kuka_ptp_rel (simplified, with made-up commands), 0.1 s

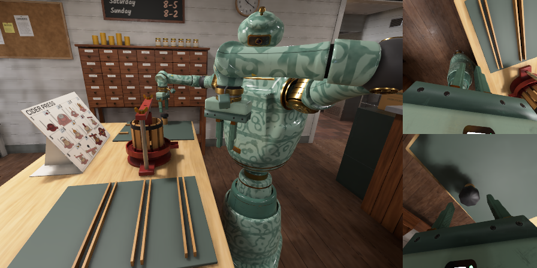R joints 119 112 -104 97 -137 119 -7, 266 -639 115, -1 0 -100, 73 68 0, 76. L joints 132 55 -110 119 -104 106 -121, 416 242 228, 1 0 -100, 53 -85 0, 22. Torso joints 295. Base. Camera 726 628 442, -48 -80 -36, -86 51 2

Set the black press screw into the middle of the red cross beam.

R: PTP_REL {A1 0.48, A2 0.32, A3 -1.97, A4 0.04, A5 0.64, A6 -2.39, A7 1.52}
L: PTP_REL {A1 0.02, A2 0.07, A3 -0.01, A4 0.04, A5 -0.01, A6 0.01, A7 -0.02}
